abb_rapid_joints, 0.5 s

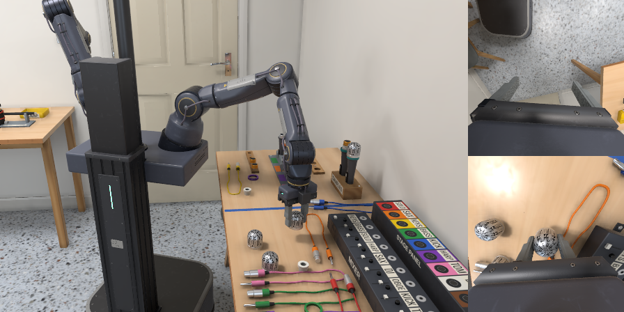R joints 91 52 -54 81 63 60 -21, -198 -624 64, -1 0 -100, 68 -74 0, 45. L joints 24 3 -5 105 -19 63 -22, 336 426 288, 0 0 -100, 0 100 0, 110. Torso joints 536. Base. Camera -1307 -731 734, 89 24 -38, 27 -96 0
T_ROB_R: MoveAbsJ [91.0,51.8,-54.1,80.6,62.7,60.0,-20.7], vmax, fine, tool0;
T_ROB_R: g_MoveTo 45.2;
T_ROB_L: MoveAbsJ [24.2,3.2,-4.9,104.8,-19.3,63.4,-21.7], vmax, fine, tool0;
T_ROB_L: g_MoveTo 110.0;
Set_torso [535.8];
Set_base [0.0,0.0,0.0];

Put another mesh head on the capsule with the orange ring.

T_ROB_R: MoveAbsJ [80.8,33.1,-56.0,89.8,46.0,61.0,-59.9], vmax, fine, tool0;
T_ROB_R: g_MoveTo 32.7;
T_ROB_L: MoveAbsJ [24.2,3.3,-5.0,104.8,-19.2,63.3,-21.7], vmax, fine, tool0;
Set_base [-0.1,-0.1,0.0];
